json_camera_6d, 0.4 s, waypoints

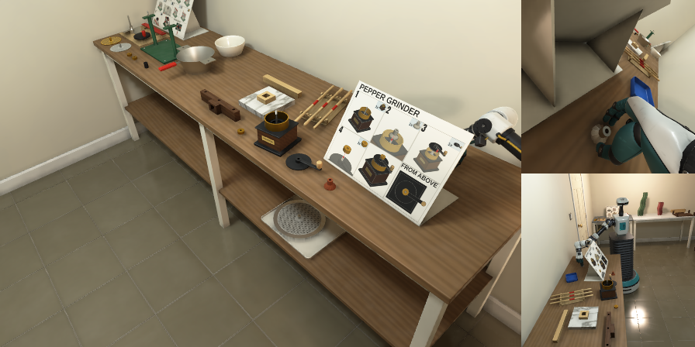R 634 -41 1333, 7 76 65, -78 -37 51, 38, tips 15 20 124, 24 73 125, 6 73 125, -10 40 66, -22 39 60. Base. Camera 909, -7 -76 -65
{"arm": {"position": [0.634, -0.041, 1.333], "rotation": [-0.624, 0.538, -0.566, -0.778, -0.366, 0.510], "gripper": 0.038, "thumb": [0.015, 0.020, 0.124], "index": [0.024, 0.073, 0.125], "middle": [0.006, 0.073, 0.125], "ring": [-0.010, 0.040, 0.066], "little": [-0.022, 0.039, 0.060]}, "base": [0.000, 0.000, 0.000]}

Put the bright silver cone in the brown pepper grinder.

{"arm": {"position": [0.634, -0.041, 1.333], "rotation": [-0.625, 0.538, -0.566, -0.778, -0.366, 0.510], "gripper": 0.026, "thumb": [0.015, 0.027, 0.124], "index": [0.024, 0.067, 0.125], "middle": [0.006, 0.067, 0.125], "ring": [-0.010, 0.041, 0.066], "little": [-0.022, 0.039, 0.060]}, "base": [0.000, 0.000, 0.000]}
